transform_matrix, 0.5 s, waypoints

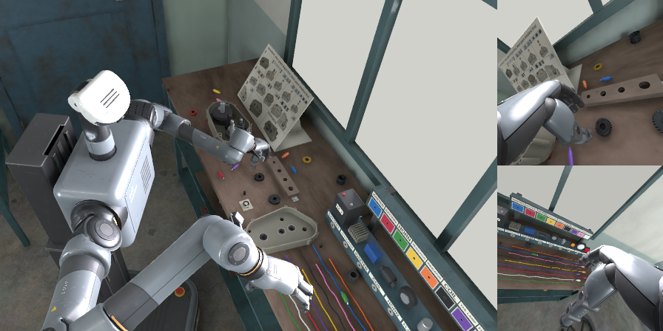R 517 -300 450, 0 0 -100, 100 0 0, 96, tips 17 -13 122, 29 106 123, 6 107 125, -18 107 121. L 452 403 84, 0 1 -100, -52 -85 -1, 46, tips 16 -16 124, 26 -78 125, 6 -78 125, -13 -40 66. Base. Camera 451 -707 1303, -2 66 -75, 99 9 5
right matrix: 0.000 1.000 0.000 0.517 1.000 0.000 0.000 -0.300 0.000 0.000 -1.000 0.450; gripper: 0.096; thumb: 0.017 -0.013 0.122; index: 0.029 0.106 0.123; middle: 0.006 0.107 0.125; ring: -0.018 0.107 0.121
left matrix: 0.853 -0.523 0.000 0.452 -0.523 -0.853 0.007 0.403 -0.004 -0.006 -1.000 0.084; gripper: 0.046; thumb: 0.016 -0.016 0.124; index: 0.026 -0.078 0.125; middle: 0.006 -0.078 0.125; ring: -0.013 -0.040 0.066
base: 0.000 0.000 0.000

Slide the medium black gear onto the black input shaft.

left matrix: 0.856 -0.516 0.002 0.461 -0.516 -0.856 0.003 0.390 0.000 -0.003 -1.000 0.073; thumb: 0.016 -0.015 0.124; index: 0.027 -0.078 0.125
